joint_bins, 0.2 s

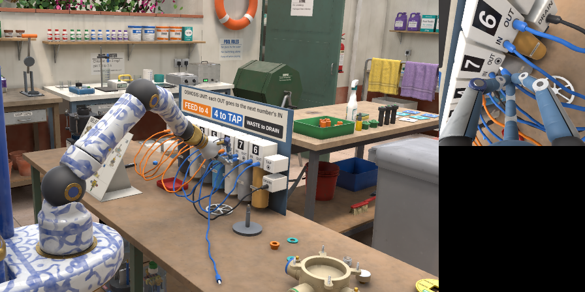R joints -5 44 22 85 78 -29 103, 768 169 211, 83 -4 -56, -56 2 -83, 3, tips 0 -10 145, 9 2 146, -9 2 146. Torso joints 516. Base. Camera -372 -1169 741, 61 75 -26, 78 -62 4

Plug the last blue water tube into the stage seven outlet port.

124 136 130 109 159 114 104 0 128 128 128 128 128 128 128 128 128 128 128 128 128
